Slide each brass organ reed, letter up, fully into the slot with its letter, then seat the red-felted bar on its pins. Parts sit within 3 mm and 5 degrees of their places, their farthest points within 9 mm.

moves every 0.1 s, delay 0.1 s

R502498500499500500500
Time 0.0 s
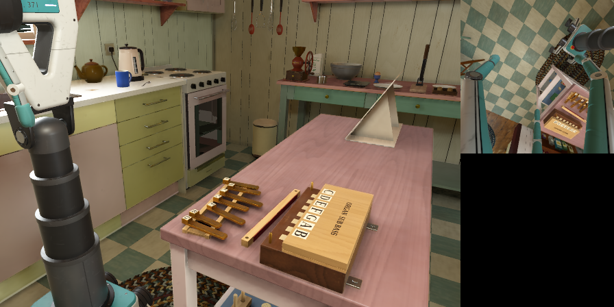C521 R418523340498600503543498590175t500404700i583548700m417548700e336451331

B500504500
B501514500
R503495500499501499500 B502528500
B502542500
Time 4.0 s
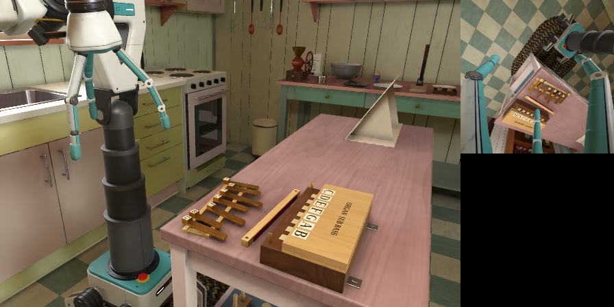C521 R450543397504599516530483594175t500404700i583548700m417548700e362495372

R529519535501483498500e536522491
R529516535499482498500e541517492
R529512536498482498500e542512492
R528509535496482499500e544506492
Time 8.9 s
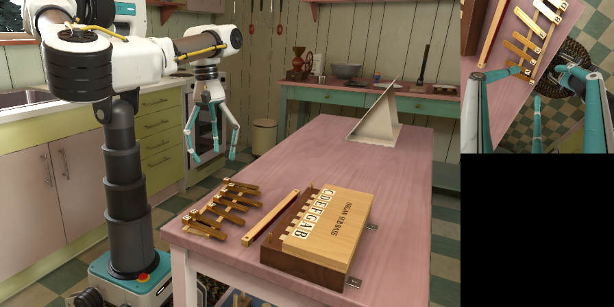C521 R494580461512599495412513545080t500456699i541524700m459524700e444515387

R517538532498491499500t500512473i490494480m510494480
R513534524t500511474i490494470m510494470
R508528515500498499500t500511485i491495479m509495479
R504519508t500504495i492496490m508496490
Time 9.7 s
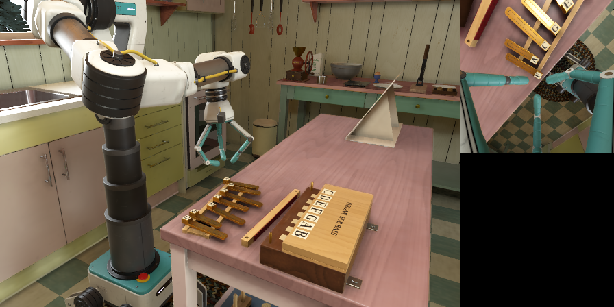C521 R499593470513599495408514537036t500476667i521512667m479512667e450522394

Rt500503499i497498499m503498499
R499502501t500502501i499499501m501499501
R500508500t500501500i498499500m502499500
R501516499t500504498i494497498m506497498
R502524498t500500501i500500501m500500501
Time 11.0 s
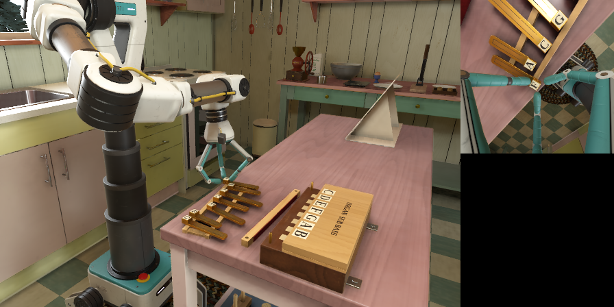C521 R499608469513599495408514537030t500479667i518510668m482510668e447529395

R498506501
R499506501
hold
hold
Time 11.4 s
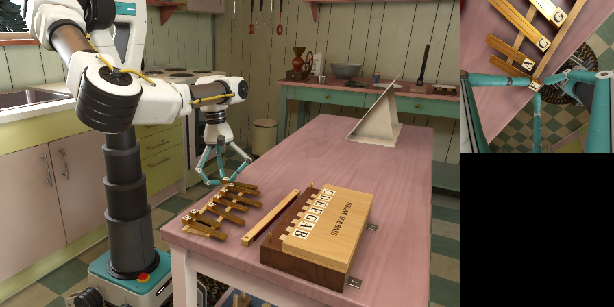C521 R499609469513599495408514537030t500479667i518510668m482510668e447529396

Rt500502501i497499500m503499500
Rt500501500i497499498m503499498
Rt500504498i494496496m506496496
Rt500508496i490494494m510494494
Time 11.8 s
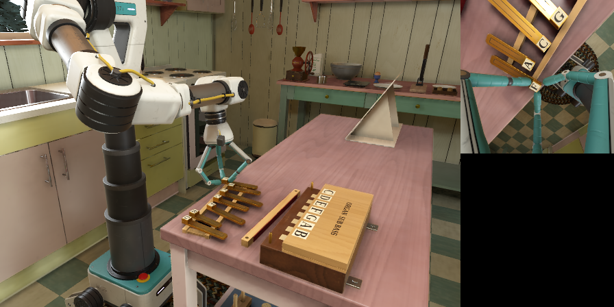C521 R499609469513599495408514537023t500481666i515509666m485509666e447529396

Ri492495496m508495496
R499499501t500508497i491495496m510494496
R499495500
R501485496m510494495
R504475490t500504499i494497498m506496497e500480488
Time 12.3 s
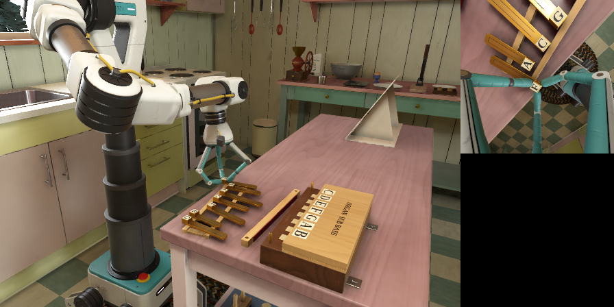C521 R498608469513599495408514537019t500484665i513507665m487508666e447529395

R510467476500502500500i494497497
R515464462500503500500t500505498m507496496
R520467449500506501500t500506496i493496496m508495495
R522474442500507501500t500507495i491496495m509495494
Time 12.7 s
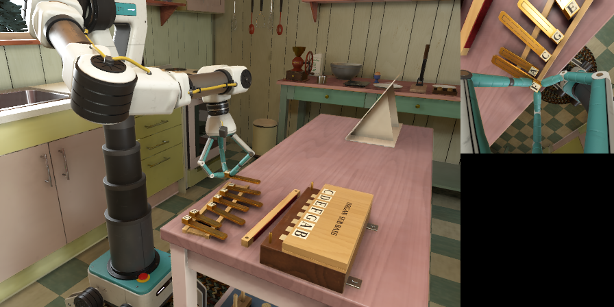C521 R502598461513599495409514539019t500483666i513507666m487508666e444521389

R524481438501508501500t500508496i491495495m510494494
R525488436500508501500
R525498436500507500500t500507497
R524507439500505500500
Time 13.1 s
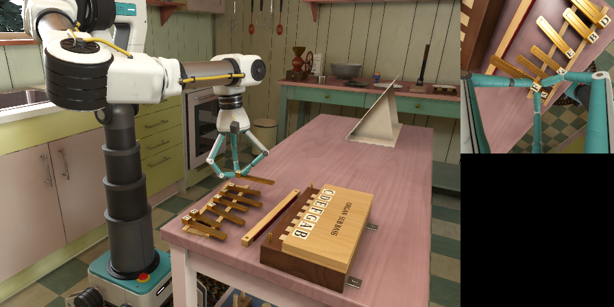C521 R510592441511599494412512546019t500484665i513508666m487508666e438516383

R520516451
R514521467
R508518483
R503511493
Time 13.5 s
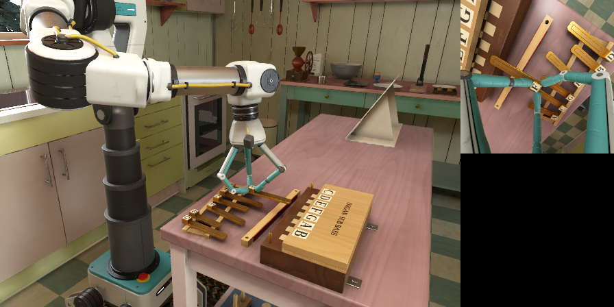C521 R517597426510599495414511549019t500484665i513507666m487508666e435517382

R501505498
hold
hold
hold
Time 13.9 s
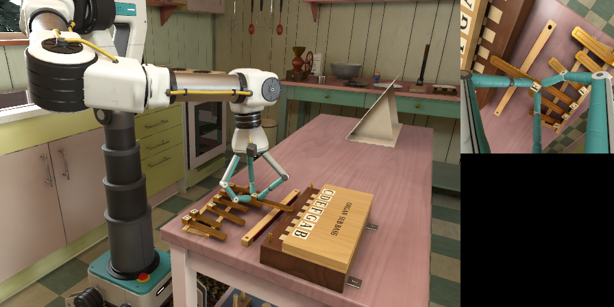C521 R517599425510599494414512549019t500484665i513507666m487508666e435517382

R504501498
R509502495
R515502492
R518501490
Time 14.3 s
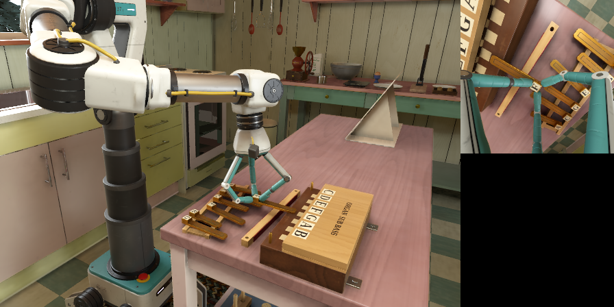C521 R520599423510599494414512549019t500484665i513507666m487508666e436517382

R518500490
R515500491
R511500494
R507500497t500505497i492497496m508496495
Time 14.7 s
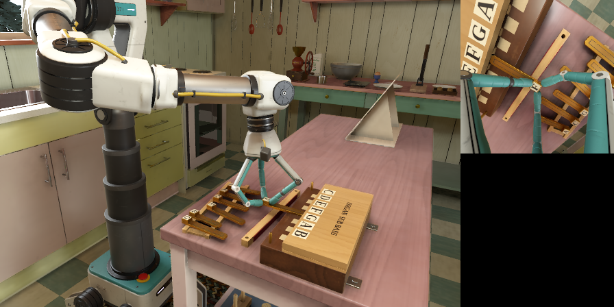C521 R525600421510599494414512549019t500484665i513508666m487508666e439517384

R505500498t500501500i497498499m503498499
Rt500499500i500499500m500499500
Rt500498500i501499500m499499500
Rt500497500i502500500m499499500
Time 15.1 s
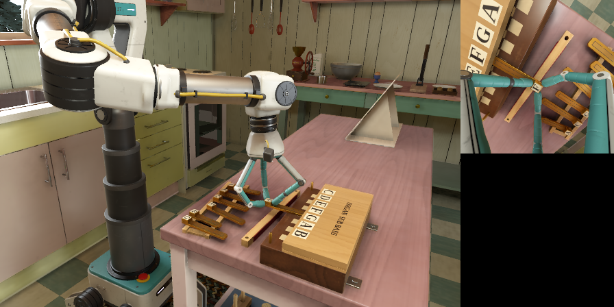C521 R526599420511599494414512549022t500483665i514508666m485510667e439517384

Rt500497500i502501499m499500499
Rt500494501i506503500m495503500
Ri506503501m493504500
Rt500496502m495503501
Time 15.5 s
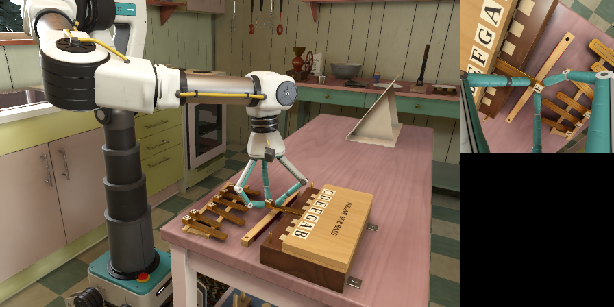C521 R526599420511599494414512549034t500477666i519511666m480512667e440517384

Ri503502501m498501501
R499500502499497501500
R499500502497478502500t500499500
R500500502495455503500
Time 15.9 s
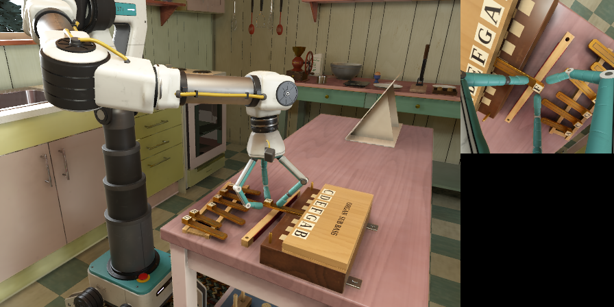C521 R526599420510599494411512544039t500475667i522513667m478513668e440517384

R500500501494438504500
R498500501493432504500t500502500i498499500m502499500e500484495
R491500507490443500500t500503499i497498499m503498499
R482501513488458495500t500502500i499499500m502499500
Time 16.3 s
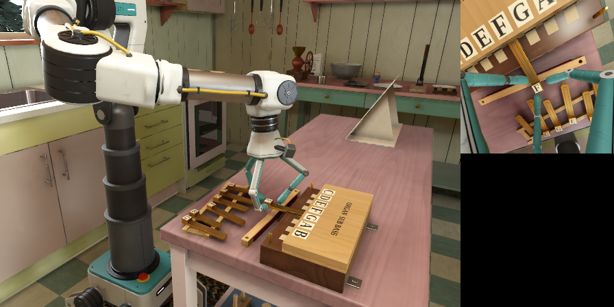C521 R525599420511599493403510479035t500476667i521512667m480512667e440513383

R478501515488471491500t500504500i496498500m504497500
R478501514489479491500t500507501i494497501m506496501
R487501509492486493500t500503500i498499500m501499500
Rt500503498i496498498m504498498
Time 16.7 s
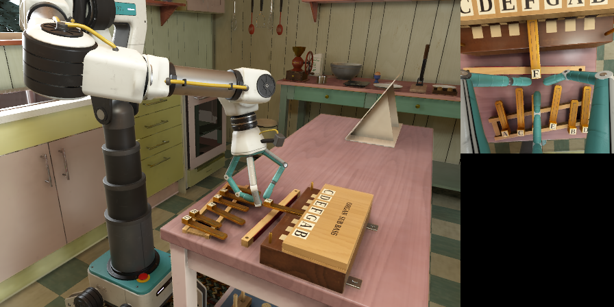C521 R520599423524596486414514451024t500482667i516509667m484509668e435511380

R499501502t500502500i498499500m502499500
Rt500504501i497498501m504498501
Rt500503501i497498501m503498501
R500500501t500502499i498498499m503498499
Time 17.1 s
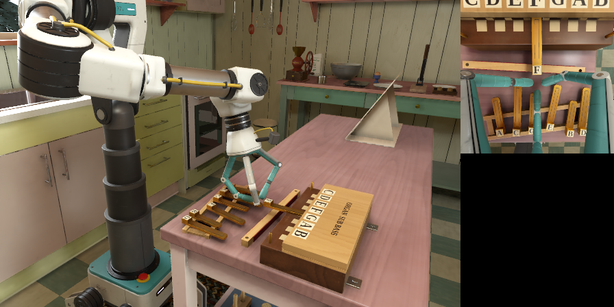C521 R520599423525596485415514449016t500486667i513507667m488507668e434511380

Rt500505497i493496497m507496496
Rt500504500i496498500m504498500
Rt500503502i497499502m503498502
Rt500503502i497499502m503499502
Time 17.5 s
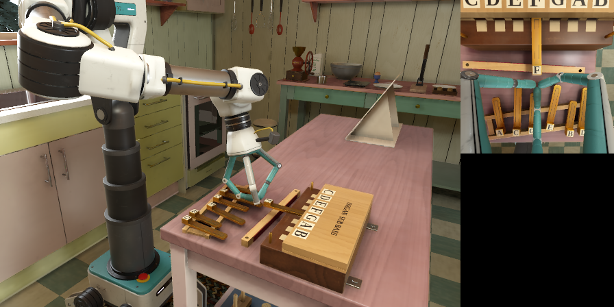C521 R520599423525596485415514449005t500490667i508505667m493504667e434511380

Rt500504500i496498500m504498500
Rt500505500i496497500m504498500
Rt500501499i499499499m502499499
R501501500t500503498i496498497m504498497
R508501496i496497497
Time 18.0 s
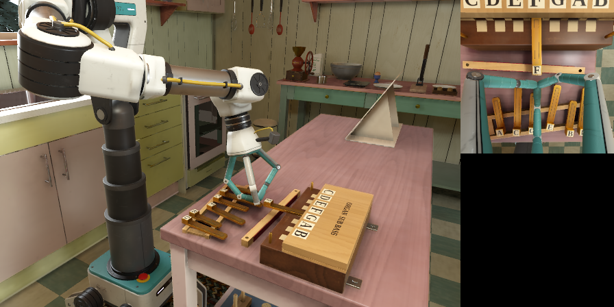C521 R520599423525596485415514449000t500493668i506503668m495503668e434511380

R516500491m504498498
R524500486
R530500483
R534499480t500504498i494496497m506496496
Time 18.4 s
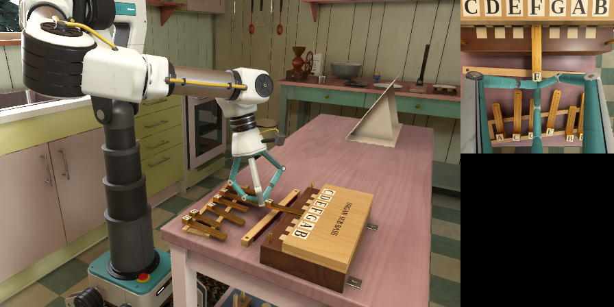C521 R524599421525596485415514449000t500495666i505504667m495503668e437511381

R536500478t500507496i490493494m510494493
R537500477t500509494i487491492m514492491
R536500477
R531501480
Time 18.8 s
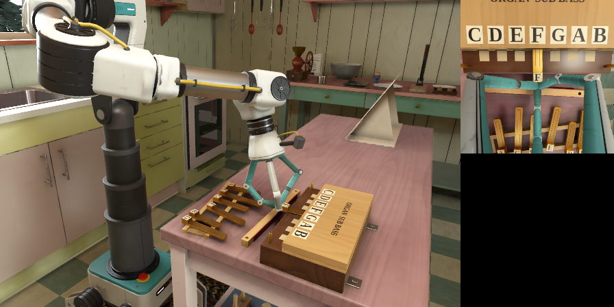C521 R535599415525596485415514449000t500496665i504504667m495503667e442512384

R526502483
R520502487m513492492
R516503490t500508496
R512503491
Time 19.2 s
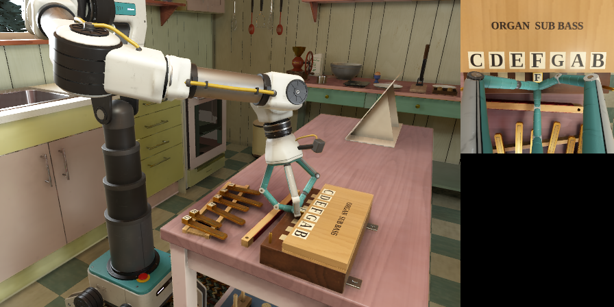C521 R541599412525596485415514449000t500497665i503505666m495503667e445512386

R512503491
hold
hold
Ri489489493
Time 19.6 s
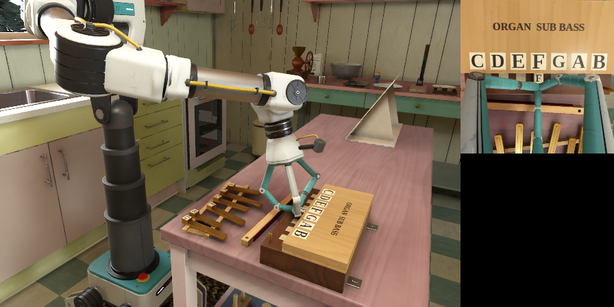C521 R542599412526596485416515448000t500499664i503506666m495504666e445512386

hold
R509503492
R500502497t500502498i493491495m509493495
R489500504t500497501i499495499m503497499
R479497513501502501500t500490503i507500501m495502501
R469493523502505501500t500494503i504500501m497502501
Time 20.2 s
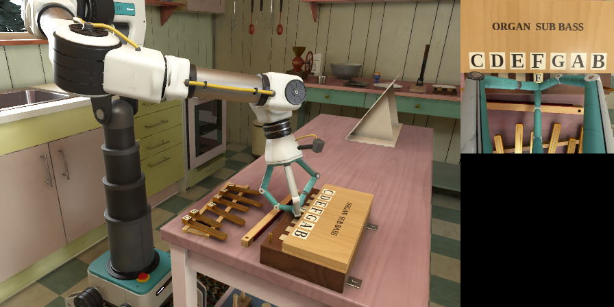C521 R541599412526595485416515449000t500495665i505504666m495503667e443512385

R461490535505515500500t500492502i507504501m493504501
R458489540507526499500t500489500i510505500m490505500e487497492
R460492541510535499500t500488500i511506500m489506500
R462495539511539499500
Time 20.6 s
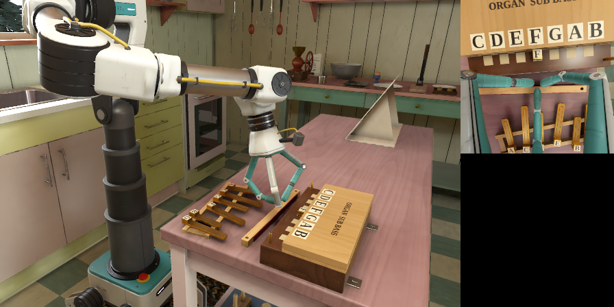C521 R529597421524596486408518465023t500481667i515509667m485508667e439512382

R464497537511541499500
R465499537511542499500
R466500537510542499500
R464502539510542500500
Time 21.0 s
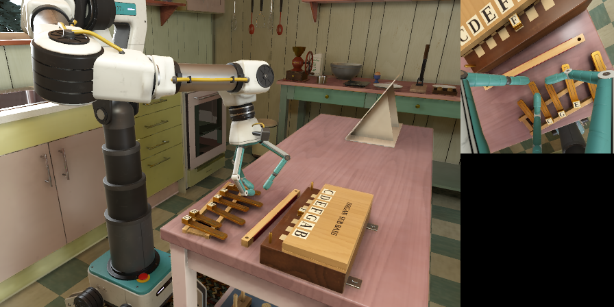C521 R517596433519597488403521510034t500477668i520511667m480511668e437516383

R461505542508537500500
R459508544506531500500
R464512538504520500500
R472514530
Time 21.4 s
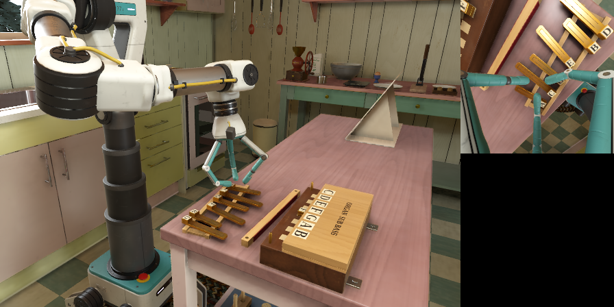C521 R504597445516598490414519548034t500477668i520511667m480511668e436523385

R483512518
R491507510
hold
hold
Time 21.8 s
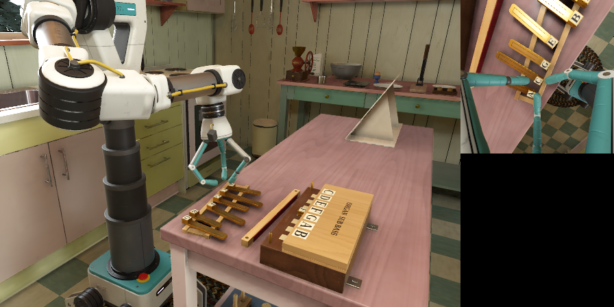C521 R498600451515598490417518554034t500477668i520511667m480511668e436525386

hold
hold
R500508501t500502499i499499499m502499499e500497498
R500514501t500505498i495497498m506497498
R500520501t500502499i498499499m502499499
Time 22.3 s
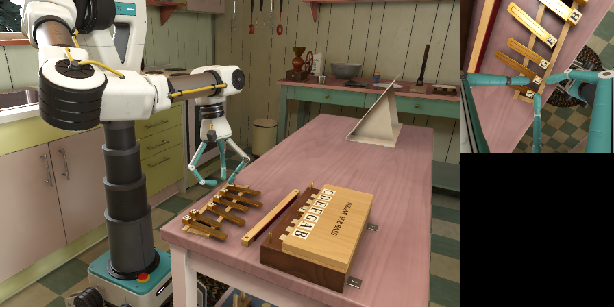C521 R498601451515598490417517554032t500478667i519511667m481511667e436525386

R500521501t500505498i494497498m505497498
R500518501t500499502i501501502m498501502
R499513501t500498502m497501502
R499510502
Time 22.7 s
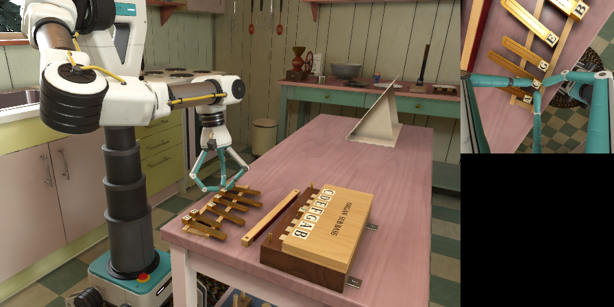C521 R498607451515598490417517554025t500481667i516509667m484509667e436528387

R499508501m499501500
hold
hold
Rt500503500i498499501m502499501
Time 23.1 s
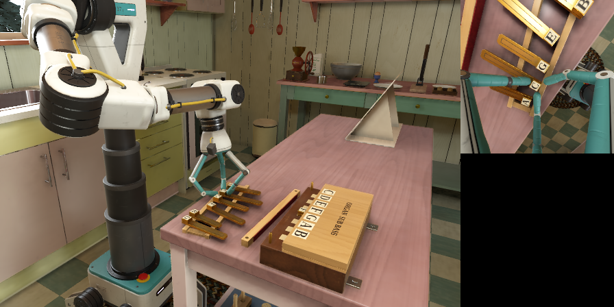C521 R498609451515598491417517554029t500479668i518510667m482510667e435528387

Rt500503498i497498499m503499499
Rt500506497i493496497m507496497
Rt500509494i490494494m511494494
Rt500509495i490495495m510495495
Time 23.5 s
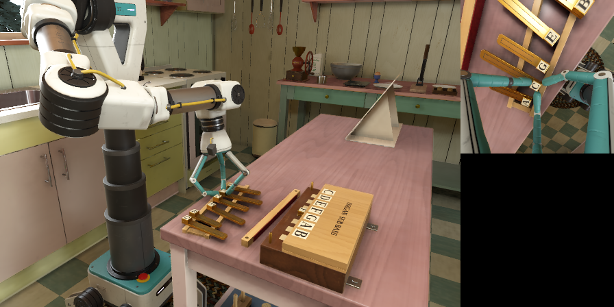C521 R498609451515598491417517554020t500483666i514508665m487508665e435528387

R499498502i492495496m508496496
R499494502
R502486502
R506476501
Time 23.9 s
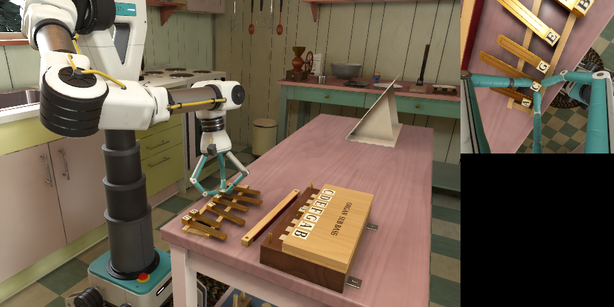C521 R498608451514599491417517554019t500484665i513507665m487508665e435528387

R518467500500499501500
R530461499501498502500
R543464498501497503500
R552471498502497503500
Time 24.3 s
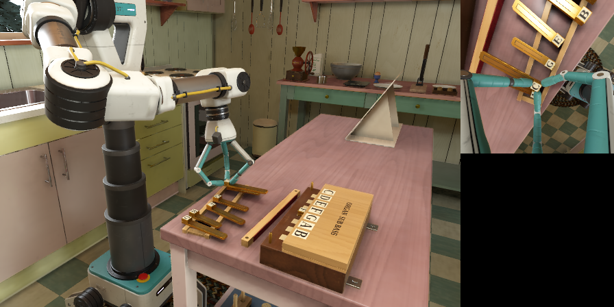C521 R504598451513599491417516553019t500484665i513508665m487508665e441523388

R556487497502497503500
R555501497
R542514497
R527520498500499500500
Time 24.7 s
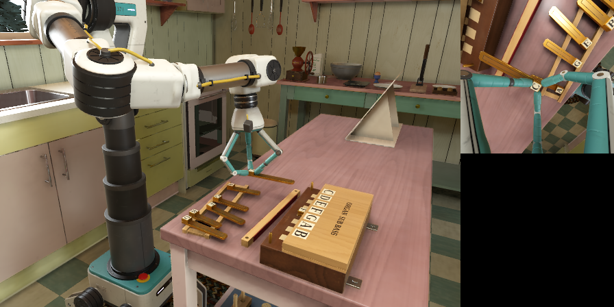C521 R521594450510599494414512551019t500484665i513508665m487508665e451521394

R513517499
hold
hold
hold
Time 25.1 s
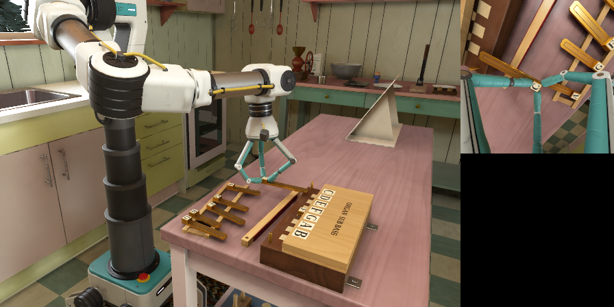C521 R526599450509599494414511550019t500484665i513508665m487508665e452523396

R500501501500500499500
hold
hold
R505500499500501501500
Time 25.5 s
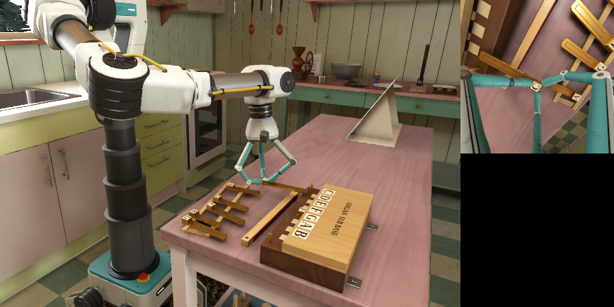C521 R526599450510599494414512550019t500484665i513508665m487508665e452523396

R510499497501502502500
R515499493
R518500491
R517500491
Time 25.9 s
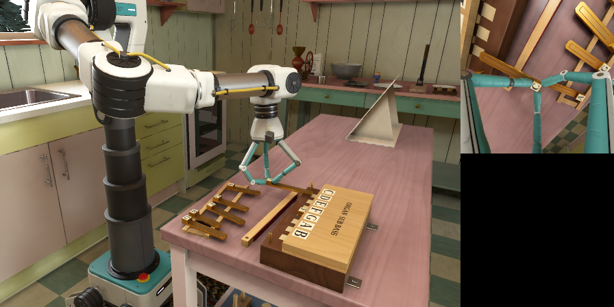C521 R530599448508600495415510551019t500484665i513508665m487508665e454523397

R515500492
R511500495
R508500496t500505498i493496497m506496497
Rt500501499i498498499m502498499
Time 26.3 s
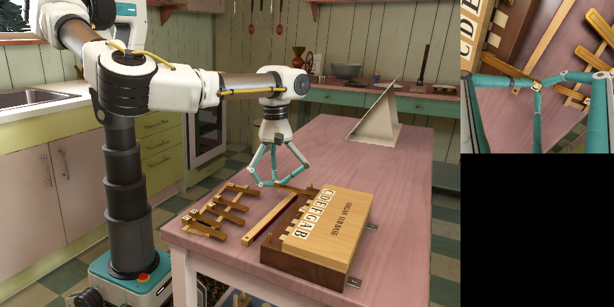C521 R534599446508600495415509552019t500484665i513508665m487509665e455522398

Rt500499500i500499500m500499500
Rt500498500i501500500m499500500
Rt500497500i501500499m499500499
Rt500497500i502500499m498500499
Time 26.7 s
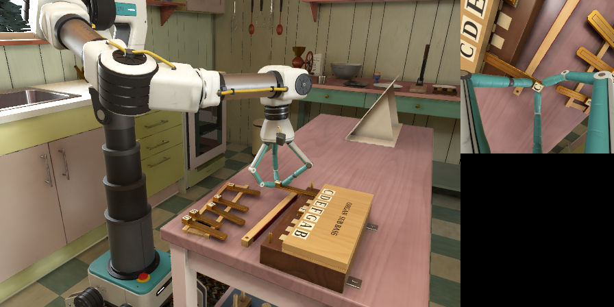C521 R535599445508600495415510551023t500482665i515509666m485509666e455522399

Rt500494501i506503500m494503500
Ri506503501m494503501
Rt500496502i504503502m495503502
hold
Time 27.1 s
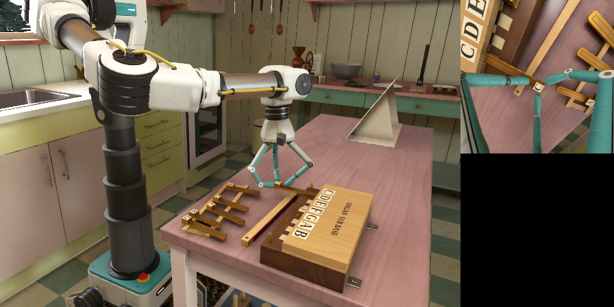C521 R535599445508600495415510552036t500476666i521512666m479512666e456522399

R499501501500496501500i501501501
R499501501498477502500t500499500
R500501501496455503500
R500500502495438503500
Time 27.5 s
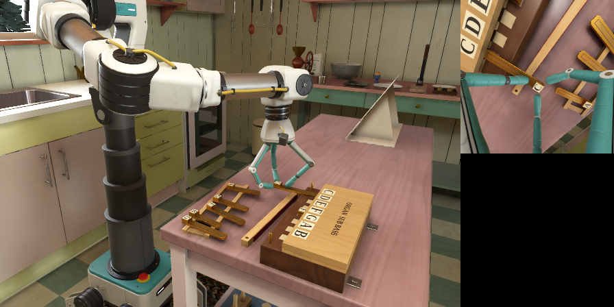C521 R535599445508600495406509534039t500474667i522513667m478513667e456521398

R498500503494434502500t500502500i498499500m502499500
R490500507493455497500t500503499i497498499m503498499
R481500511493481491500t500502500i499499500m501499500
R476501514493502485500t500504501i496498501m504498501
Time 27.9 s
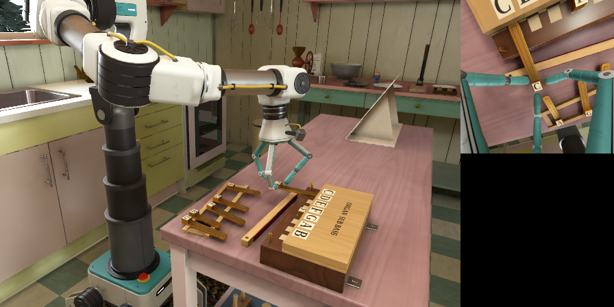C521 R533599446513599493403511480034t500477667i520511667m480511667e455518396

R478501513494512483500t500507501i494496501m506497501
R485501508494515482500t500501500i499499500m501499500
R493501502495514484500t500501498i499499498m501499498
R498500500497510488500t500506497i494497497m506496497
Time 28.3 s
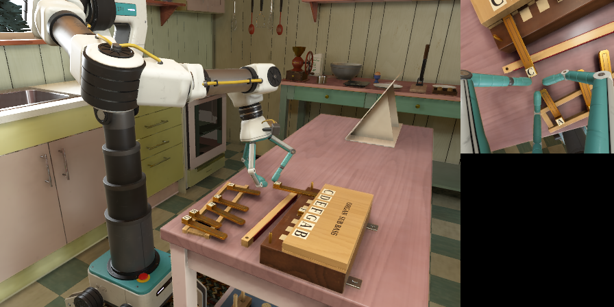C521 R528599448530594484405529492026t500480667i517509667m483509667e450520393

Rt500508497i492496497m508496497
Rt500502502i498499502m501499502
Rt500502503i498499503m502499503
R500501501t500503502i498498502m502499502
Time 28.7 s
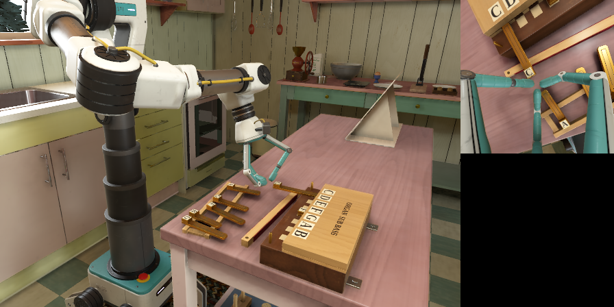C521 R529599447534592481406534496014t500486667i511506667m489506667e449520392

Rt500505500i496497500m504498500
Rt500505500i495497500m504498500
Rt500505500i495498500m504498500
Rt500505500i495498500m504498500
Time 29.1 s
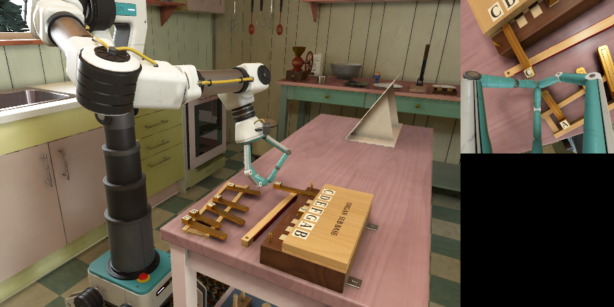C521 R529599447534592481406534496001t500493668i505503668m494504667e449520392

R501500500t500502500i499500500m501499500
R508501496t500503498i496497497m503498498
R516501491m504498498
R524501486t500503498
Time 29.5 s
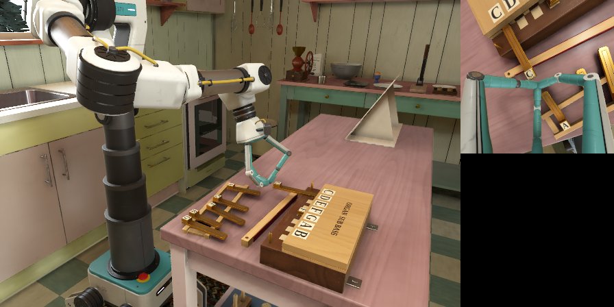C521 R531599446534592481406534496000t500495668i505503668m495503667e449520392

R528500484
R533501480499501500500t500503499i492494495m507494496e509490503
R536503477t500506497i488490492m511491493
R537504477t500506497i487489491m512491492
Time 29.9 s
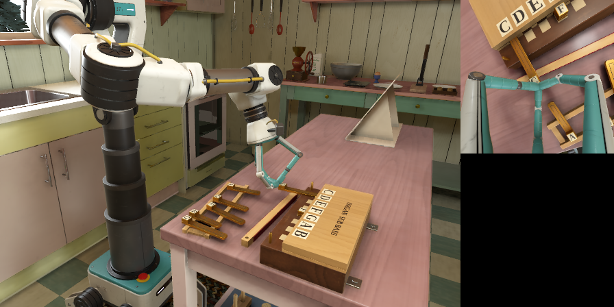C521 R539598442534592481406534496000t500499664i504506667m495505667e452519394

R535504477499499500500
R530504481497493501500
R523504485495486503500
R518504489493480505500
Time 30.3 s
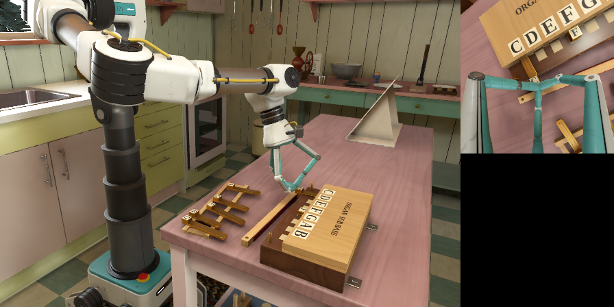C521 R548598437534592481406533490000t500499664i504506667m495505667e455517396

R516504490492478505500
R515504491491477505500
R515504492492477505500
R515504492494483504500i488490492
